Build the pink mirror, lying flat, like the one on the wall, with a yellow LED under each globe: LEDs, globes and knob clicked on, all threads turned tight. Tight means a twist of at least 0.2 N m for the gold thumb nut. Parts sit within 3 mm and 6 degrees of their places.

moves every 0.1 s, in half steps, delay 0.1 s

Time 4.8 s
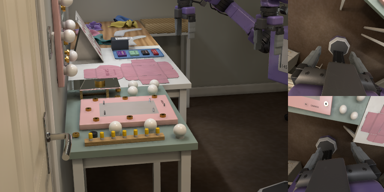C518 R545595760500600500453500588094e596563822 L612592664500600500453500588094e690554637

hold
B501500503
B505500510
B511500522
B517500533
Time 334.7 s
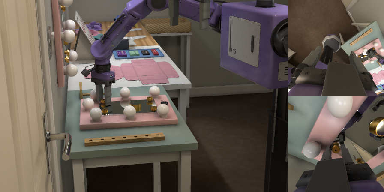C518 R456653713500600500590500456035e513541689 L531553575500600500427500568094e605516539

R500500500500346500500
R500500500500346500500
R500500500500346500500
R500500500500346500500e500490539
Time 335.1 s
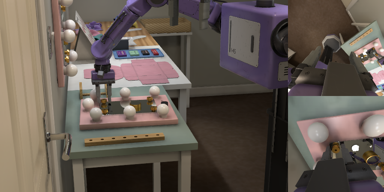C518 R456654713500600500593500537035e513539696 L531553575500600500427500568094e605516539

R500498500501346498500
R498498499501346498500
R500500500500346500500
R500500500500346500500
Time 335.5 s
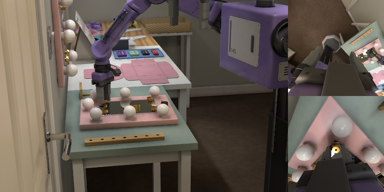C518 R456654713500600500534500594035e513538703 L531553575500600500427500568094e605516539

R500500500500346500500
R500500500500346500500
R500500500500348500500
R500498500500348500500
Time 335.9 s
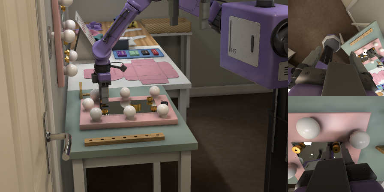C518 R456654713500600500453500588035e513537711 L531553575500600500427500568094e605516539

R500498500500348500500
R500500500500346500500
R500500500500346500500
R500500500500346500500
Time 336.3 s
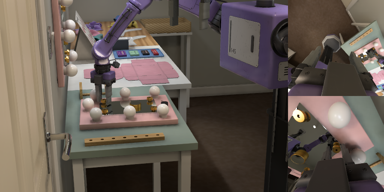C518 R456654713500600500403500525035e514538720 L531553575500600500427500568094e605516539

R500500500500346500500
R500500500500346500500
R500500500500348500500
R499500502500348500500
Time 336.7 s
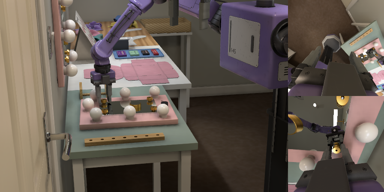C518 R456654713500600500412500453035e515541727 L531553575500600500427500568094e605516539

R499500502500362500500
R499500502500438500500
R500498500500528500465
R501498498500602500500
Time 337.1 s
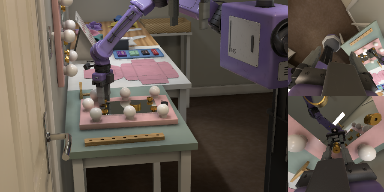C518 R456654713500600500451500413025e516544734 L531553575500600500427500568094e605516539

R500498500500638500500
R500498500500652500500
R500498500502654501500
R500498500502654501500
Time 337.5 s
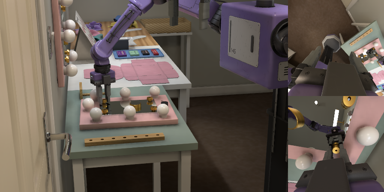C518 R456654713500600499404500472025e515540726 L531553575500600500427500568094e605516539

R502498501502654501500
R502498501502654501500
R502498501502654501500
R502498501500654500500
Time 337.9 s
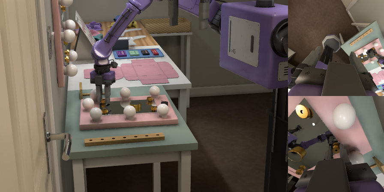C518 R456654713500600500410500543025e514538719 L531553575500600500427500568094e605516539

R502498501500654500500
R502498501500654500500
R502498501500654500500
R502498501501654498500
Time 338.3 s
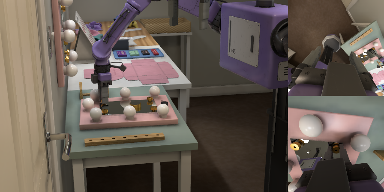C518 R456654713500600500472500596025e513537710 L531553575500600500427500568094e605516539

R502498501501654498500
R502498501501652498500
R502498501500652500500
R502498499502654501500
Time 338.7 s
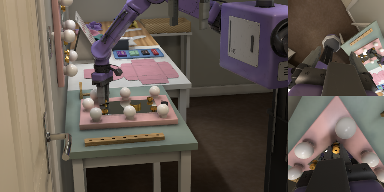C518 R456654713500600499552500585025e512538702 L531553575500600500427500568094e605516539

R502498499502654501500
R502498499502654501500
R502498499500654500500
R502498499500654500500
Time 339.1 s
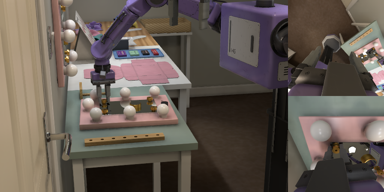C518 R456654713500600500600500508025e513540693 L531553575500600500427500568094e605516539

R502498499500654500500
R502498499500654500500
R500498500500646500500
R500498500500608500500
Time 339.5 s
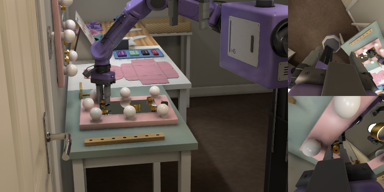C518 R456654713500600500573500432025e513542688 L531553575500600500427500568094e605516539

hold
hold
hold
hold
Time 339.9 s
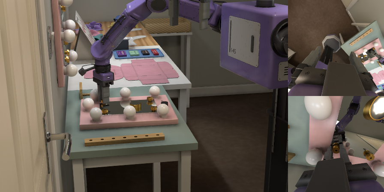C518 R456654713500600500552500415025e513543686 L531553575500600500427500568094e605516539

hold
R500498500500454500510e500500500
R500498500500410500500
R500498500500370500500
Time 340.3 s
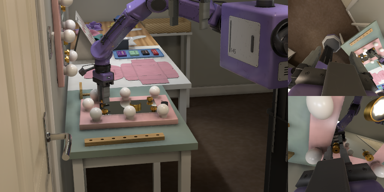C518 R456654713500600500567500425035e513543686 L531553575500600500427500568094e605516539

R502500501501356498500
R502500501501350498500
R500500500500348500500
R500500500500348500500
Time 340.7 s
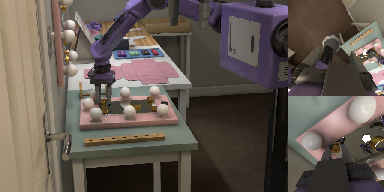C518 R456654713500600500600500495035e512541691 L531553575500600500427500568094e605516539

R500500500500348500500
R501498498500348500500
R501500498500348500500
R500500500500348500500
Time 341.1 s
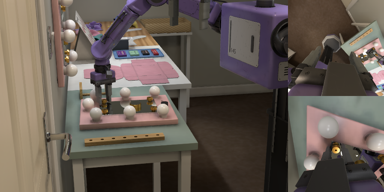C518 R456654713500600500571500570035e512538699 L531553575500600500427500568094e605516539

R500500500500350500500
R500500500500350500500
R500498500500350500500
R500498500500348500500
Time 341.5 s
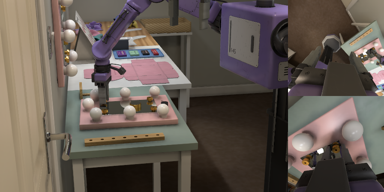C518 R456654713500600500497500600035e513537707 L531553575500600500427500568094e605516539

R500498500501348498500
R500500500501348498500
R498500499500348500500
R500500500500350500500
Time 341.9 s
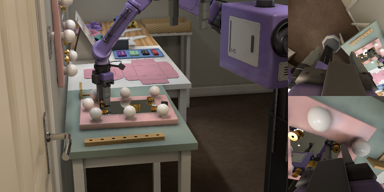C518 R456654713500600500432500573035e513537713 L531553575500600500427500568094e605516539

R500500500500350500500
R500500500500350500500
R500500500500348500500
R500500500500348500500
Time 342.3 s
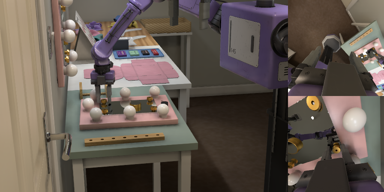C518 R456654713500600500401500489035e514540724 L531553575500600500427500568094e605516539

R500500500500348500500
R500500500500350500500
R499498502500350500500
R499498502500350500500
